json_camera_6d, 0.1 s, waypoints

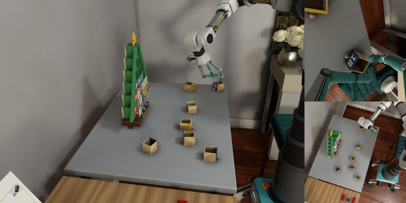R 348 -120 1458, 50 65 58, 76 -64 7, 58, tips 0 30 179, 33 19 200, -33 19 199. Camera 653, -5 -88 -47
{"arm": {"position": [0.348, -0.120, 1.458], "rotation": [-0.418, -0.408, 0.811, 0.761, -0.645, 0.068], "gripper": 0.058, "thumb": [0.000, 0.030, 0.179], "index": [0.033, 0.019, 0.200], "middle": [-0.033, 0.019, 0.199]}}

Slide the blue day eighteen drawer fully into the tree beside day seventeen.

{"arm": {"position": [0.350, -0.095, 1.470], "rotation": [-0.415, -0.409, 0.813, 0.763, -0.643, 0.066], "gripper": 0.058, "thumb": [0.000, 0.029, 0.180], "index": [0.033, 0.019, 0.200], "middle": [-0.034, 0.019, 0.200]}}
